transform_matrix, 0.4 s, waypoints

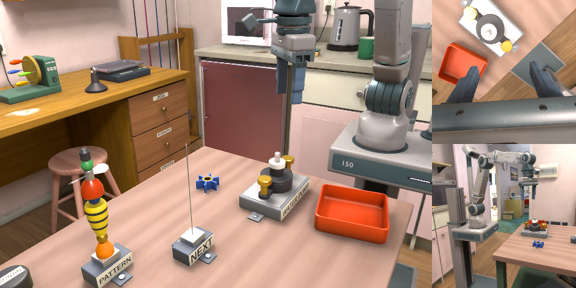R 521 -141 1193, 1 -1 -100, -71 -70 0, 70. Base. Camera 1187 113 1395, -76 -50 -41, -54 84 -3
matrix: 0.699 -0.715 0.006 0.521 -0.715 -0.699 -0.006 -0.141 0.009 0.000 -1.000 1.193; gripper: 0.070
base: 0.000 0.000 0.000

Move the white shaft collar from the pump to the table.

matrix: 0.625 -0.780 0.005 0.553 -0.780 -0.625 -0.004 -0.129 0.007 -0.001 -1.000 1.182
